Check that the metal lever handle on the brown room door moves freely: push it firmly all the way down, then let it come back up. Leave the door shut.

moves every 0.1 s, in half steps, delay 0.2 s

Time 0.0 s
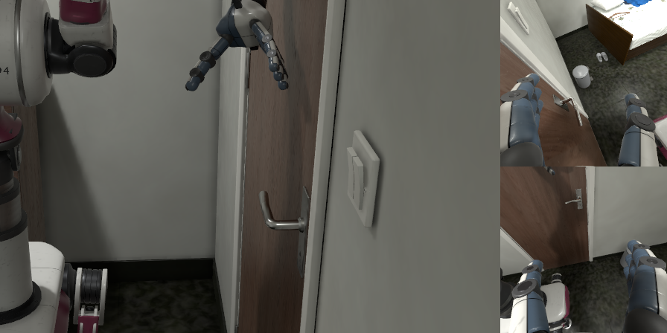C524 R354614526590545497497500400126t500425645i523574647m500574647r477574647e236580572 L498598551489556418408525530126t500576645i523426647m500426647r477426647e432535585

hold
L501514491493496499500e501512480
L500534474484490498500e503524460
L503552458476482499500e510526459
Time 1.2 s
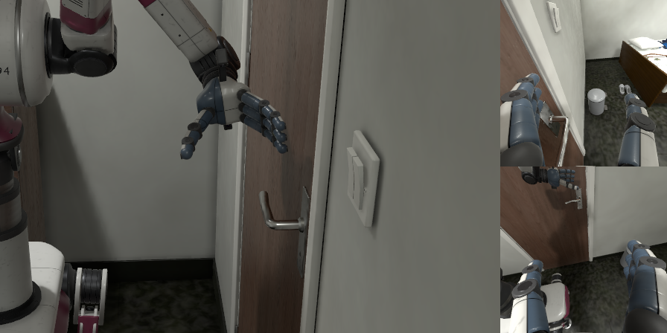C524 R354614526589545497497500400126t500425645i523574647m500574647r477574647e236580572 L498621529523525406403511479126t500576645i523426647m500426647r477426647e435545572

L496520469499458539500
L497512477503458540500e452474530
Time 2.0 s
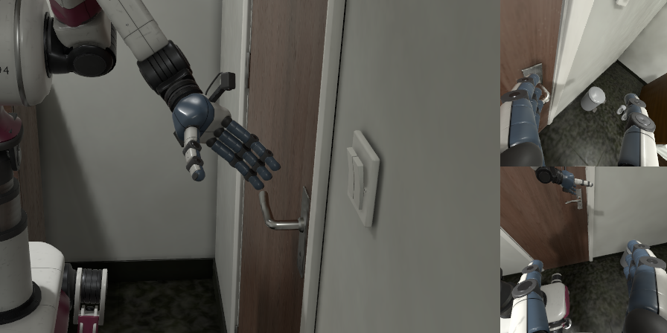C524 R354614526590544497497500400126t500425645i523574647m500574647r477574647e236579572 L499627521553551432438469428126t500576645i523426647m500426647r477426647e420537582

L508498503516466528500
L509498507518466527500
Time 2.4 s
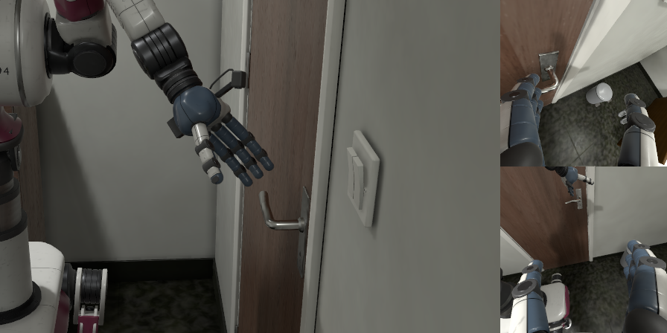C524 R354614526590545497497500400126t500425645i523574647m500574647r477574647e236580572 L500627522555569453465468412126t500576645i523426647m500426647r477426647e422533588

L513498510520462529500e502514473
L510498509519468525500e497520467
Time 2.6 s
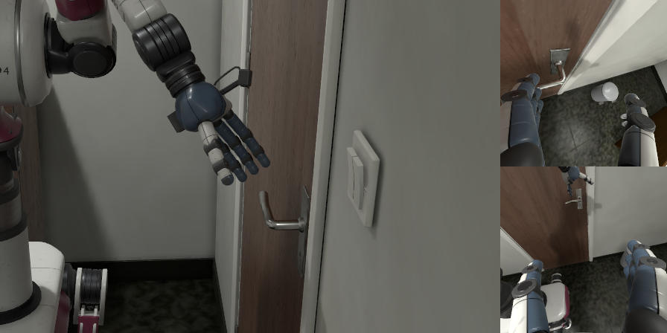C524 R354614526590544497497500400126t500425645i523574647m500574647r477574647e236580572 L502627524554577466482472406126t500576645i523426647m500426647r477426647e423534587

L508498510516476517500e498518468
L505500507510484509500
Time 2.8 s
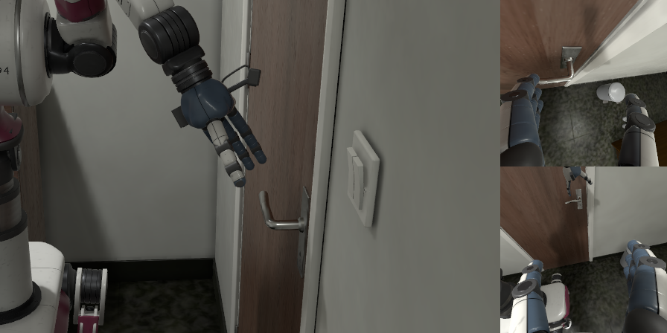C524 R354614526589545497497500400126t500425645i523574647m500574647r477574647e236580572 L503627525549584478496477403126t500576645i523426647m500426647r477426647e423536583

hold
hold
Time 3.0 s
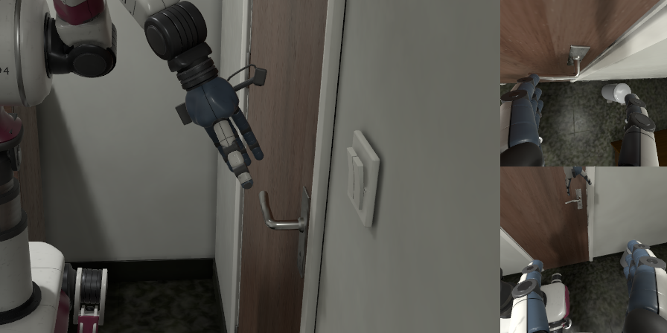C524 R354614526590544497497500400126t500425645i523574647m500574647r477574647e236579572 L503626526547587484503481402126t500576645i523426647m500426647r477426647e423537581

L500500500
L500500500501500502500
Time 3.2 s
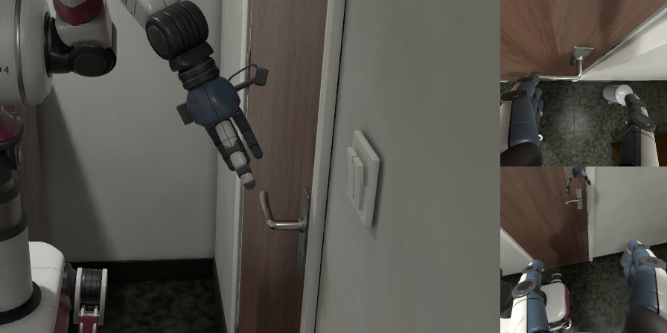C524 R354614526590544497497500400126t500425645i523574647m500574647r477574647e236579572 L503627526547587485504481402126t500576645i523426647m500426647r477426647e423537580

L507508501
L519522503
L526538505
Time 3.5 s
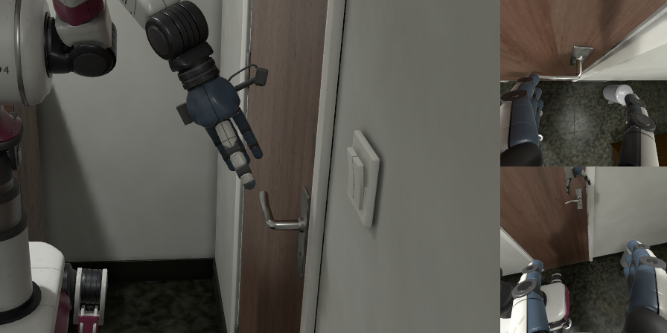C524 R354614526590544497497500400126t500425645i523574647m500574647r477574647e236579572 L503627526546587485504481402126t500576645i523426647m500426647r477426647e424538580

L528552506
L522558506
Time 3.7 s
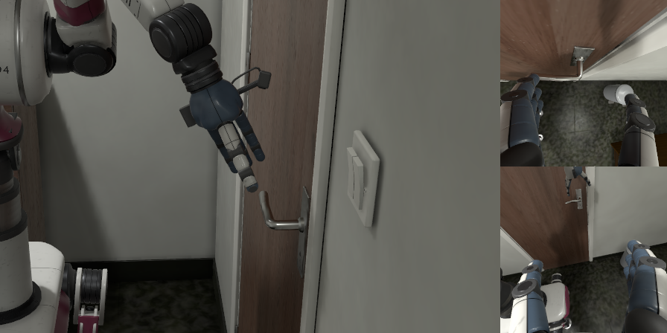C524 R354614526590545497497500400126t500425645i523574647m500574647r477574647e236579572 L506630527546587485504482402126t500576645i523426647m500426647r477426647e427539578

L511558506
L504556505
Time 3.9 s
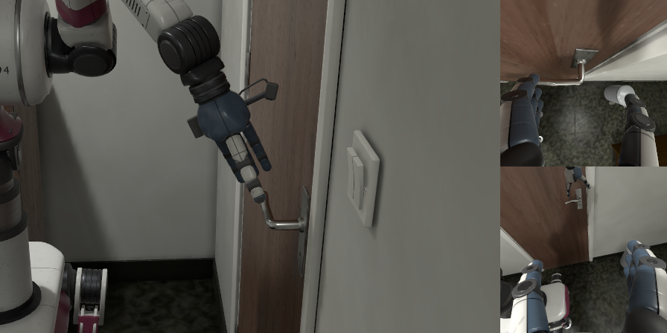C524 R354614526590545497497500400126t500425645i523574647m500574647r477574647e236579572 L508636527546588486504482402126t500576645i523426647m500426647r477426647e430541576

L503550503
L504544500
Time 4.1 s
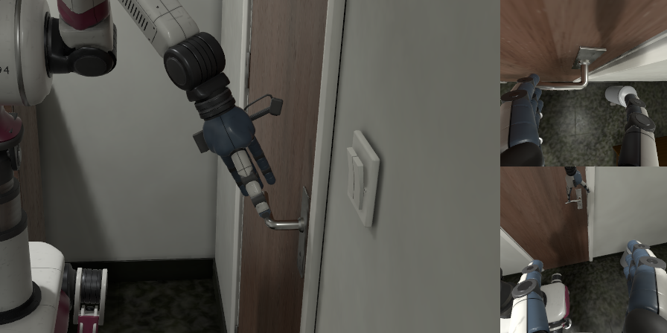C524 R354614526589545497497500400126t500425645i523574647m500574647r477574647e236579572 L509642528546588486504482402126t500576645i523426647m500426647r477426647e432543573

L505544496
L507540491
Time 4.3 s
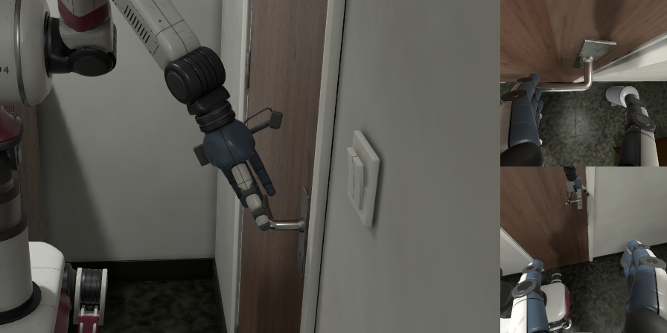C524 R354614526590544497497500400126t500425645i523574647m500574647r477574647e236579572 L510647528546587486504482402126t500576645i523426647m500426646r477426647e433545571

L506538487
L505534485
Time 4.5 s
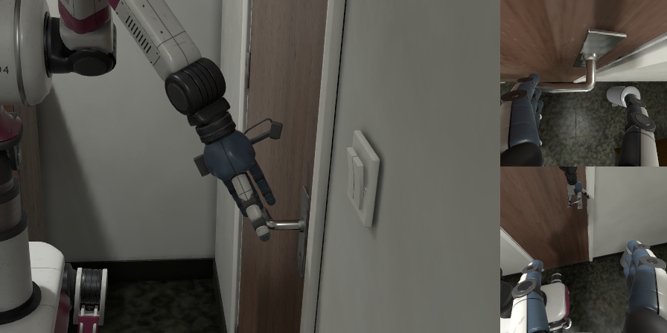C524 R354614526590544497497500400126t500425645i523574647m500574647r477574647e236579572 L510651527546588486504482402126t500576645i523426647m500425646r477426647e434548568

L504530483497502499500m500503501
L504526483m500504502
